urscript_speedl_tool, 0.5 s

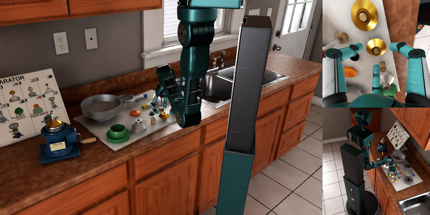R 22 683 1278, 0 100 -1, -8 -1 -100, 68, tips 0 -43 152, 37 21 153, -37 21 153. Base. Camera 752, 0 46 89, 100 -1 0

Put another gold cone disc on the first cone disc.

speedl(in_tool([0.000, -0.002, 0.058, 0.01, 0.00, 0.00]), a=5)
rq_move(137)
set_thumb([0.000, 0.000, 0.000])
set_index([0.000, 0.000, 0.000])
set_middle([0.000, 0.000, 0.000])
set_base([0.000, 0.000, 0.000])
